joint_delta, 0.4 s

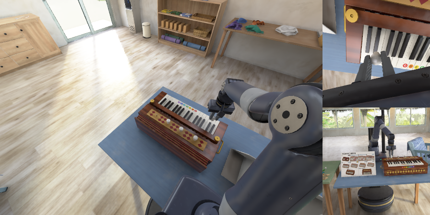R joints -25 32 86 0 62 -2, 472 189 229, 1 0 -100, -46 89 -1, 22. Torso joints 495. Base. Camera 1 200 775, 50 38 -78, 61 -79 0

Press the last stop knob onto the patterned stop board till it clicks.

R361520467506512525478 B500500500
